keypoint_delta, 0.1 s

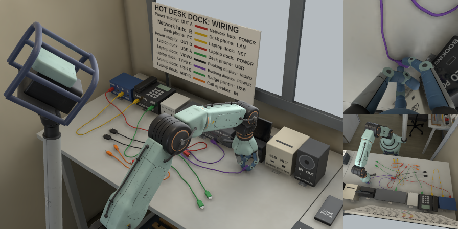R 199 1162 1262, 2 100 0, 75 -1 66, 21, tips 0 28 102, 10 6 146, -14 7 148. Base. Camera 1179, -4 58 81, 100 7 0

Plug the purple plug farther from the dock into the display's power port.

R489497488512500509490500490t500500499i490500495m511498496 B500500500
